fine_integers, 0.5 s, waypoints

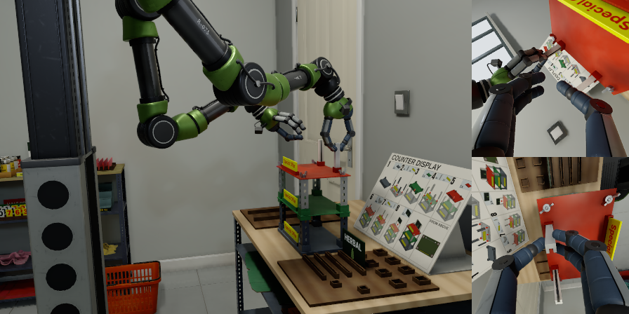R 652 138 319, -4 0 -100, -100 5 3, 7, tips 0 -13 145, 12 11 146, -12 10 146. L 570 251 357, 65 -66 -39, 18 62 -76, 17, tips 0 18 145, 12 -16 146, -12 -16 146. Base. Camera 106 -1029 474, 19 97 -14, 98 -19 -3
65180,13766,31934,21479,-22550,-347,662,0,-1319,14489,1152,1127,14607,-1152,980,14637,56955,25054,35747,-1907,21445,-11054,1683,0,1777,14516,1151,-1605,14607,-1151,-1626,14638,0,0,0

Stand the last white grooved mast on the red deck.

65227,13822,31632,21484,-22552,-344,0,0,-917,14388,1152,625,14401,-1151,577,14436,57057,25112,35752,-1909,21467,-10975,1610,0,1930,14500,1152,-1674,14650,-1151,-1617,14631,3,-47,-2
